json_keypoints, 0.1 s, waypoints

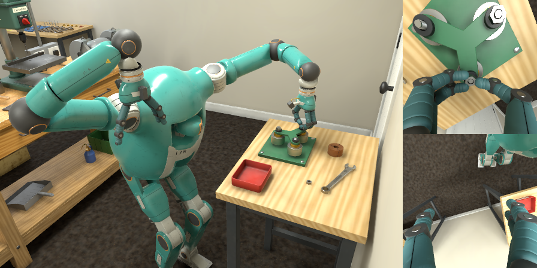R 281 -299 1161, 0 0 -100, 0 100 0, 126, tips 0 -75 146, 12 74 147, -12 74 147. L 446 357 934, -1 0 -100, -89 45 1, 9, tips 0 17 129, 12 -10 131, -12 -9 131. Base. Camera 957 -748 1591, -61 62 -50, 73 68 -5
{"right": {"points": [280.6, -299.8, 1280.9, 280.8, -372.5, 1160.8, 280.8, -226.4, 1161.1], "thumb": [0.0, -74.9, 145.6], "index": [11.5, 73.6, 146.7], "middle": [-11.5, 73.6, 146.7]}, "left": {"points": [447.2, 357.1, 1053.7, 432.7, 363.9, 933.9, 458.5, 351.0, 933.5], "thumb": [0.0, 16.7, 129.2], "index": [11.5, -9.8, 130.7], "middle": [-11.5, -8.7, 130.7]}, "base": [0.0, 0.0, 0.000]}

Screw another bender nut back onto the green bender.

{"right": {"points": [280.0, -300.1, 1281.0, 280.0, -373.1, 1161.0, 280.1, -227.0, 1161.0]}, "left": {"points": [445.5, 356.4, 1053.9, 434.8, 360.8, 934.1, 453.1, 352.7, 933.8], "thumb": [0.0, 14.2, 127.7], "index": [11.5, -6.3, 128.7], "middle": [-11.5, -5.7, 128.7]}, "base": [0.1, 0.3, 0.000]}
